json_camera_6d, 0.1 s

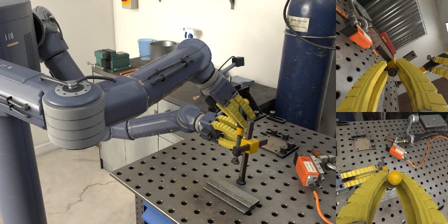R 210 19 929, 65 61 45, 34 29 -89, 18. L 236 84 1032, 68 26 -69, -32 -74 -59, 22. Camera 618, 0 -92 -39
{"right": {"position": [0.210, 0.019, 0.929], "rotation": [0.680, -0.733, 0.019, 0.339, 0.292, -0.894], "gripper": 0.018}, "left": {"position": [0.236, 0.084, 1.032], "rotation": [0.663, -0.620, 0.420, -0.319, -0.741, -0.591], "gripper": 0.022}}

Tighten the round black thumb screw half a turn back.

{"right": {"position": [0.210, 0.016, 0.928], "rotation": [0.680, -0.733, 0.022, 0.340, 0.289, -0.895], "gripper": 0.000}, "left": {"position": [0.233, 0.080, 1.028], "rotation": [0.489, -0.858, 0.159, -0.555, -0.447, -0.701], "gripper": 0.000}}
